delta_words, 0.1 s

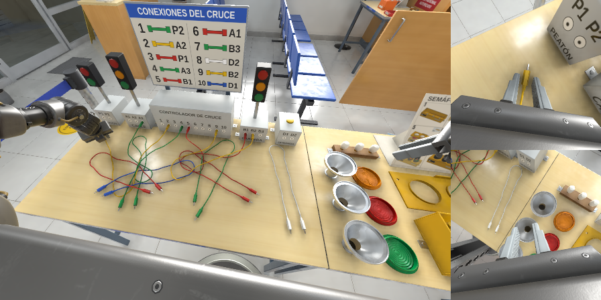R 432 319 251, -25 91 34, 81 0 59, 26. L -592 600 557, -34 84 43, 79 0 62, 25. Base. Camera 616, 0 78 62, 100 0 0

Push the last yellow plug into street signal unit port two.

R right 0 L away 1 close 25
